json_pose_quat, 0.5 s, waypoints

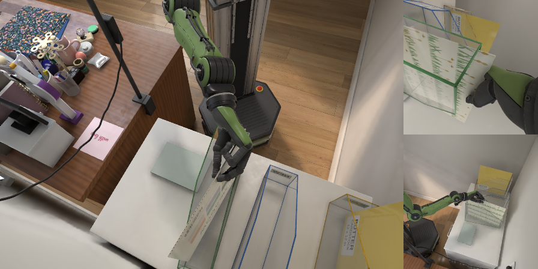R 628 -388 297, 60 -73 -33, 76 65 -6, 0, tips 15 42 124, 22 54 125, 6 53 125, -10 43 56. Camera 777 -441 794, -45 9 -89, 35 93 -8
{"arm": {"position": [0.628, -0.388, 0.297], "rotation": [0.516, 0.326, 0.746, -0.266], "gripper": 0.000, "thumb": [0.015, 0.042, 0.124], "index": [0.022, 0.054, 0.125], "middle": [0.006, 0.053, 0.125], "ring": [-0.010, 0.043, 0.056]}}

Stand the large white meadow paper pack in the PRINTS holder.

{"arm": {"position": [0.624, -0.390, 0.294], "rotation": [0.504, 0.337, 0.751, -0.262], "index": [0.022, 0.053, 0.125], "middle": [0.006, 0.052, 0.125], "ring": [-0.010, 0.042, 0.056]}}
